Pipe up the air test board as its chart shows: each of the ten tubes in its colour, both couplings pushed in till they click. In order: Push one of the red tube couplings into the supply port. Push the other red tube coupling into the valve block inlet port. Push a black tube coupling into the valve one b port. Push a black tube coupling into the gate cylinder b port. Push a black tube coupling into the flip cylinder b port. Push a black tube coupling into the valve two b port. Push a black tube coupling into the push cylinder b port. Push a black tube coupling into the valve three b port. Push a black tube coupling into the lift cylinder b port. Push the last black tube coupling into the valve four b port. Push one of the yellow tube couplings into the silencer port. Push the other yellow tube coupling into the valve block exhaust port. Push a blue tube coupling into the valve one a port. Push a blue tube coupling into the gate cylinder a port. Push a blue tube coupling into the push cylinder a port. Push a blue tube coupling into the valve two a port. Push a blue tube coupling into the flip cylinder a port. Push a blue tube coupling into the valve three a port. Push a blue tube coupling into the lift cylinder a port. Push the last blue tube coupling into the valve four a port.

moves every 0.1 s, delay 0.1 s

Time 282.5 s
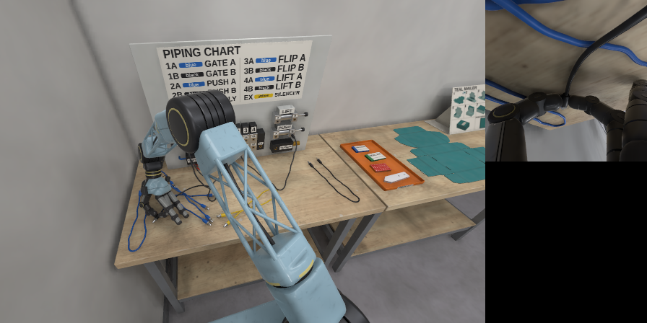C539 R408683378501589455596487476008t500482657i530616665m500513659r470619662e476552346 E484540

Rm500491496r500496503
hold
R501501499t500506497i500499500m500489495r500495503
R501499499
R500492500t500507496i500497502m500488494r500495503
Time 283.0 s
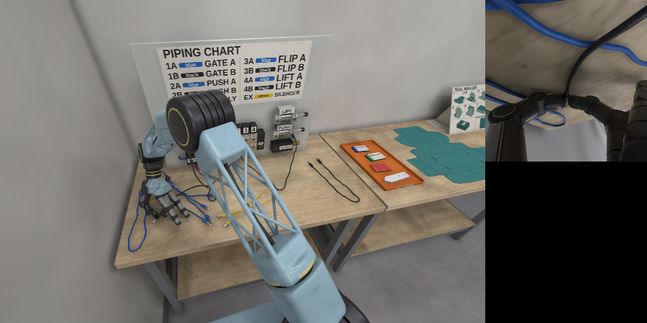C539 R408683377501589455596487476007t500482657i530616664m500512659r470613666e476552346 E484540

R500483500t500509496i500493505m500487494r500496502
R502473501500498500500t500510495i500492505m500487493r500494504
R505466502499495499500t500509496i500492505m500488494r500493504e509488494
R511461504499488499500i500492505r500493504e509489495
R517459507499481498500t500510494i500492505m500485491r500492504e508489494
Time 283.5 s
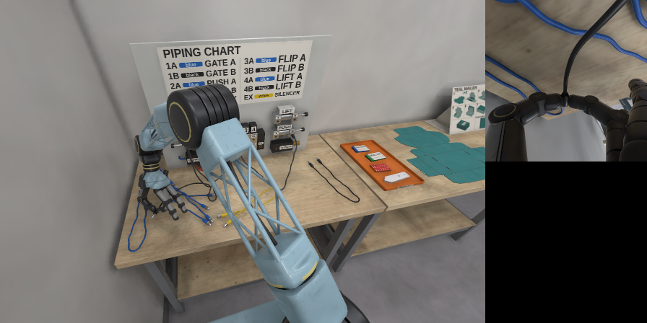C539 R410670378504589454597486481006t500482658i530608669m500512660r470605671e480546343 E484540

R525460509500472497500t500511494i500492505m500483490r500493504
R531463511500465497500t500512493i500494503m500481489
R535464511500462497500t500513493i500497501r500498501
R537465511500460496500t500513492m500480488r500501500
R539467511501459496500t500514492i500502499m500479487r500503499
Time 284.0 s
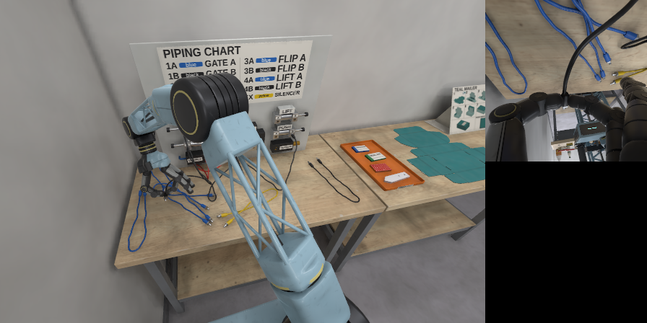C539 R427649384531589466591483538006t500483658i530598675m500512661r470597675e485538337 E484540

R540472511502458496500m500478486
R542478509502457497500t500514491i500502499
R543486508503455497500t500515491m500477485e531469471
R544493508504455497500
R545497507504456498500t500515490i500499500m500476484r500499500
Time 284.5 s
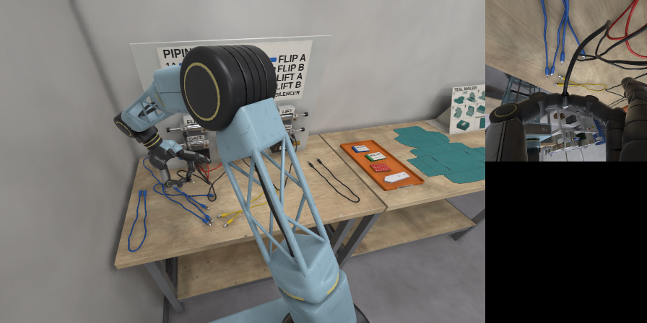C539 R450638390548587504535477591006t500483658i530600674m500512661r470601674e499522322 E484540

R544499505503457499500t500516490i500498501m500475483r500498500
R544500505503458500500
R543500507503459501500t500517489i500498501m500474482r500498501
R542501509503460502500i500498501m500473481r500498501
R540503511503462502500
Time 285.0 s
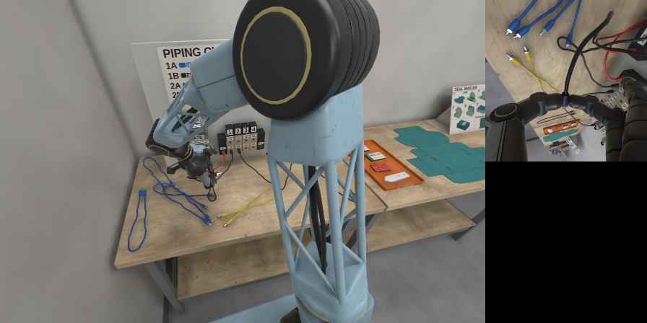C539 R473637395530586542460471587006t500483658i530598674m500512661r470598674e521508300 E484540

R534506515502467502500t500517488i500497501m500472480r500498501
R529508518501471502500
R524508519501475502500
R517506515501482502500i500499501r500498501
R511505512501488502500
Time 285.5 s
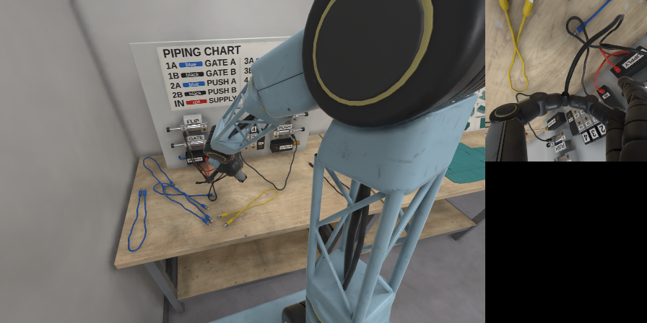C539 R488641405500585553421467552006t500483658i530595676m500512661r470596675e531505293 E484540

R507505511500491501500
R508505511500491501500
R508504511500491501500
R508505511500491501500
R508505511501491501500
